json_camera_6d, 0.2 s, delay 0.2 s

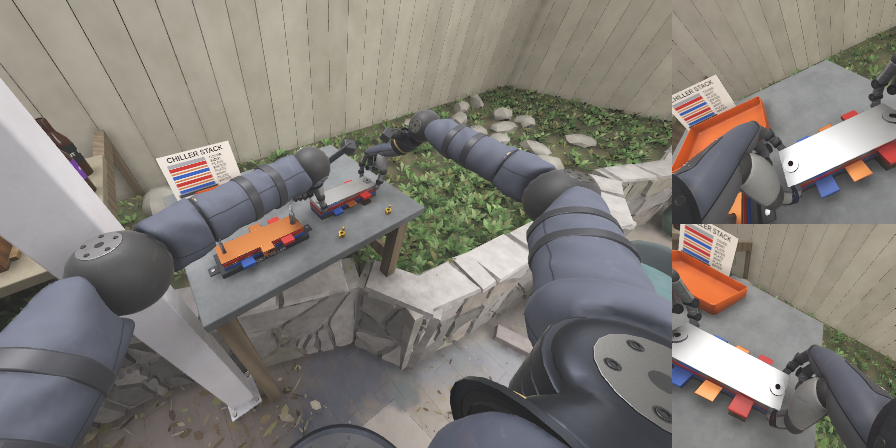R 101 -135 755, -20 80 57, -58 -57 59, 35, tips 15 13 124, 15 80 126, 7 45 63, -10 42 56, -22 42 51. L -53 -61 678, 22 58 78, 59 56 -58, 35, tips 15 -12 124, 15 -79 125, 6 -45 63, -10 -43 56, -22 -42 51. Base. Camera 464, 0 -73 -69
{"right": {"position": [0.101, -0.135, 0.755], "rotation": [-0.792, 0.214, -0.571, -0.577, -0.566, 0.588], "gripper": 0.035, "thumb": [0.015, 0.013, 0.124], "index": [0.015, 0.080, 0.126], "middle": [0.007, 0.045, 0.063], "ring": [-0.010, 0.042, 0.056], "little": [-0.022, 0.042, 0.051]}, "left": {"position": [-0.053, -0.061, 0.678], "rotation": [0.780, -0.587, 0.217, 0.586, 0.563, -0.583], "gripper": 0.035, "thumb": [0.015, -0.012, 0.124], "index": [0.015, -0.079, 0.125], "middle": [0.006, -0.045, 0.063], "ring": [-0.010, -0.043, 0.056], "little": [-0.022, -0.042, 0.051]}, "base": [0.000, 0.000, 0.000]}

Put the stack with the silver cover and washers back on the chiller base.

{"right": {"position": [0.101, -0.135, 0.755], "rotation": [-0.792, 0.215, -0.571, -0.578, -0.566, 0.588], "gripper": 0.038, "thumb": [0.015, 0.010, 0.124], "index": [0.015, 0.083, 0.125], "middle": [0.007, 0.045, 0.063], "ring": [-0.010, 0.042, 0.056], "little": [-0.021, 0.041, 0.051]}, "left": {"position": [-0.054, -0.061, 0.677], "rotation": [0.780, -0.587, 0.217, 0.586, 0.564, -0.582], "gripper": 0.038, "thumb": [0.015, -0.009, 0.124], "index": [0.015, -0.082, 0.125], "middle": [0.006, -0.045, 0.063], "ring": [-0.010, -0.043, 0.055], "little": [-0.022, -0.042, 0.051]}, "base": [0.000, 0.000, 0.000]}
